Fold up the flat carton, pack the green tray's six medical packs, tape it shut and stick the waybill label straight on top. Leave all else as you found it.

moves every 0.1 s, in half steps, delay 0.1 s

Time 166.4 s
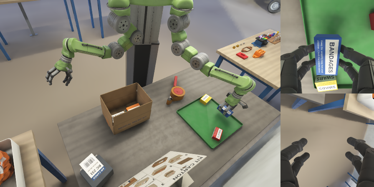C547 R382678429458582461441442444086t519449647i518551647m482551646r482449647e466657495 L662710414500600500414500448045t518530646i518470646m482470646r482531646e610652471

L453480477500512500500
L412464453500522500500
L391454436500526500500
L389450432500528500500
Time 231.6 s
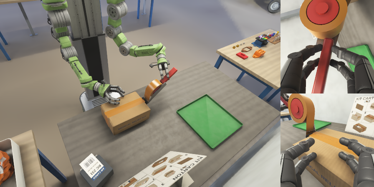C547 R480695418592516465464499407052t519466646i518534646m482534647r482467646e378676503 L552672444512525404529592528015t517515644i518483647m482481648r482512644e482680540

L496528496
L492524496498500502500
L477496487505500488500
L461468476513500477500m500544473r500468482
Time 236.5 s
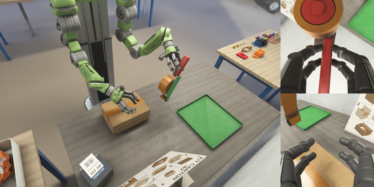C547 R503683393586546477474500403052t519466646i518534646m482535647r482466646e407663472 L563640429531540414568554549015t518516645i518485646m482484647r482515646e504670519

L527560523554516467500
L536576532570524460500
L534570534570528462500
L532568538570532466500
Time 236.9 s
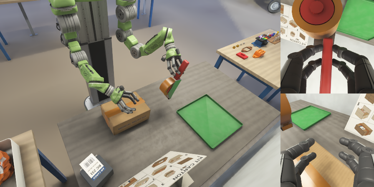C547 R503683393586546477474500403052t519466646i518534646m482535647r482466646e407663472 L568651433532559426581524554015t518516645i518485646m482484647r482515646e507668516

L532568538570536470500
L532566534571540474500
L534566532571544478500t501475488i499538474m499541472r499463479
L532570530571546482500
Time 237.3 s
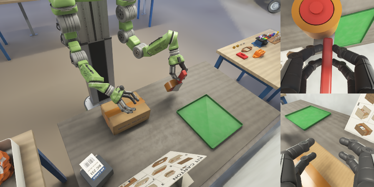C547 R502683393586546477474500403052t519466646i518534646m482535647r482466646e407663472 L575667441533582454593481532015t518516645i518485646m482485647r482516646e511664511

L531570528571548486500
L525572525571550490500
L523572523570552494500m499539474r499462478
L519576519570552500500
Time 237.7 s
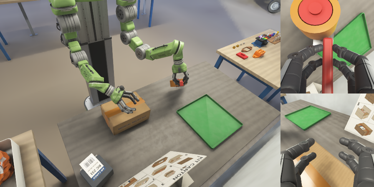C547 R503683393585546477474500403052t519466646i518534646m482535647r482466646e407663472 L582682447532594487593466485015t519516646i518485646m482485646r482517646e516662503

L515578515570552502500
L510580509566550505500
L504580504558544507500
L500576502538528504500
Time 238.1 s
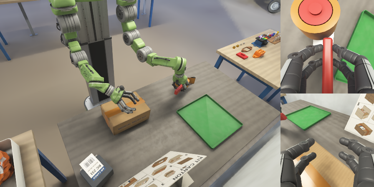C547 R503683393585546477474500403052t519466646i518534646m482535647r482466646e407663472 L586699451531593521579487440015t519516646i518485646m482486646r482517646e518661495

L498570502518512501500
L496556502504504498500
L496540502
L496528502
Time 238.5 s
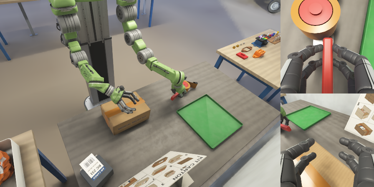C547 R503683393585546477474500403052t519466646i518534646m482535647r482466646e407663472 L587714451532589533571501429015t519516646i518485646m482486646r482517646e519663492

L498522500502500496500t500480491i500530483m500531483r500470485
L498514500t500493498i500511496m500511496r500489497
L498506502500500500500t500501500i500500501m500499500r500499500
Lt500502500i500499500r500501500
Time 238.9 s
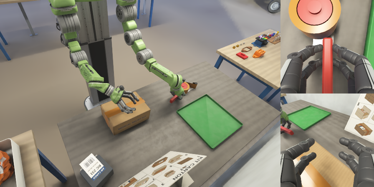C547 R502683393586546477474500403052t519466646i518534646m482535647r482466646e407663472 L586719451534588534571500429016t519516646i518484645m482485646r482517647e518664492

Lt500502500i500499500m500499499r500501499
Lt500502499i500499499m500499499r500501499
Lt500505500i500494500m500494500r500505499
Lt500509500i500490500m500489500r500510499
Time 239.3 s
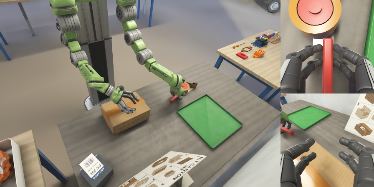C547 R502683393586546477474500403052t519466646i518534646m482535647r482466646e407663472 L586719451534588533571500429021t519520646i518482646m482483646r482520647e518664492

Lt500507501i500491501r500508500
Lm500494500
Lr500501500
hold
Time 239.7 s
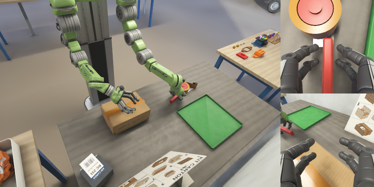C547 R502683393586546477474500403052t519466646i518534646m482535647r482466646e407663472 L586719451533588533571500429039t519528647i518473646m482473646r482528646e518664492

Li500499500
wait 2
L492480494
L483458485
L475438479
R494498498t500502500i500498500m500497499r500502500 L471432476
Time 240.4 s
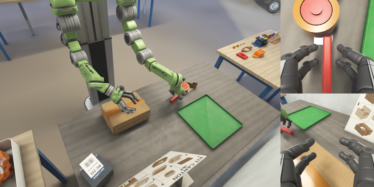C547 R503683393586546477474500403052t519466646i518534646m482535647r482466646e407663472 L584714449534588533570500429040t519528647i518472646m482473646r482528646e517663491

R471502478494498502500t500505500i500495500m500495499r500505500 L477442479
R444506455488498505500m500495500 L487460487
R419502438481496509500t500505500i500495500m500496500r500505500 L492482496
R403494435475494513500t500504500i500495500m500496500r500505500
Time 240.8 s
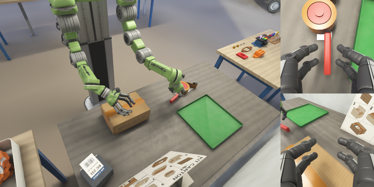C547 R495684387585547475475494403044t519470646i518530646m482530646r482470646e407663471 L581704446534588533570499429040t519528647i518472646m482473646r482528646e516659488

R393490438467494514500t500504500m500495500r500505500
R391490440463492516500t500506499i500491498m500490498r500509498
R391498442459492520500t500501500i500499500m500499500r500501500
R393506440455490522500t500505499i500493499m500494499r500507499
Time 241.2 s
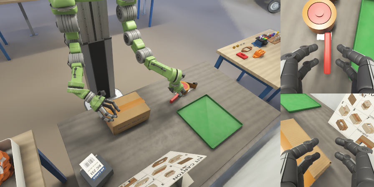C547 R474683374581549469482470406032t519476646i518523646m482523646r482477646e404664468 L580704446533588533571500429040t519528647i518472646m482473646r482528646e516659488

R397518436453490522500t500499501i500502501m500502501r500498501
R401528435451490523500i500502501m500502501r500498501
R403536433447490525500
R407542433445488525500
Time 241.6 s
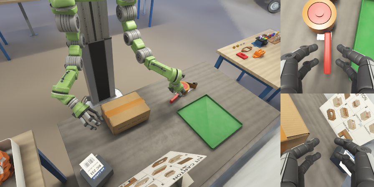C547 R452687360576549458496439421032t519476647i518524646m482524646r482476646e400666463 L580704445533588533571500429040t519528647i518472646m482473646r482528646e516659488

R412548431442488527500
R418554428440488529500
R430560422436488529500
R446560421436488529500
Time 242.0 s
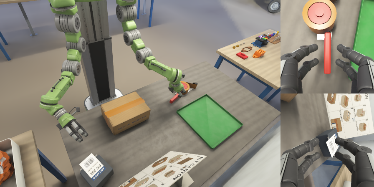C547 R435697345572543446517414453033t519476647i518525647m482525647r482475647e397671457 L580704446533588533571500429040t519528647i518472646m482473646r482528646e516659488

R471540448459494520500
R489516479483500509500 L500498502
R500500500496502502500
hold
